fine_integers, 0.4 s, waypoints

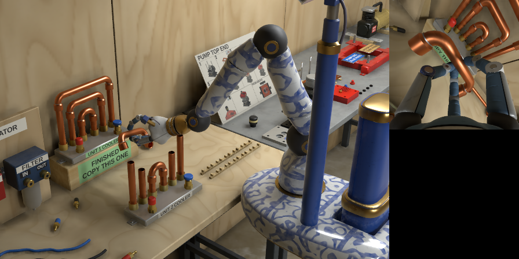R 533 274 177, 87 28 -42, 39 -90 21, 12, tips 0 -6 145, 26 14 146, -5 3 146. Base. Camera -665 1375 1053, 57 -67 -47, -76 -65 0
53304,27424,17658,-25135,-7047,-16731,1159,0,-609,14521,2567,1444,14560,-508,288,14620,0,0,0

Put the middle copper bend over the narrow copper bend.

46104,29450,20081,-23972,-7133,-22275,29,0,975,13570,364,187,13518,1746,-1041,12869,1,12,0
